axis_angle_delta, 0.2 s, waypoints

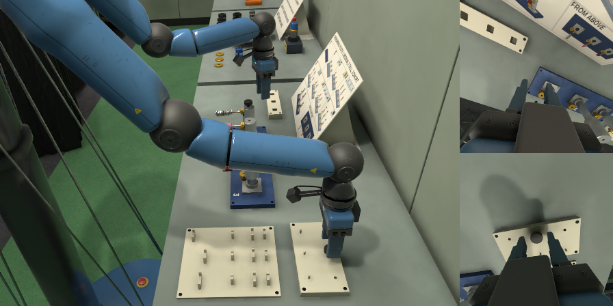R 582 -374 50, 0 0 -100, -26 -97 0, 44. L 620 216 141, 0 0 -100, 0 -100 0, 36. Base. Camera 257 -886 707, 17 80 -57, 97 -24 -5

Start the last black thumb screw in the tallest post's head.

right position: 0.0 0.0 -0.2
left position: 0.0 0.0 0.0; rotation: 0.04 -0.09 -1.00 0.2
base: 0.0 0.0 0.0
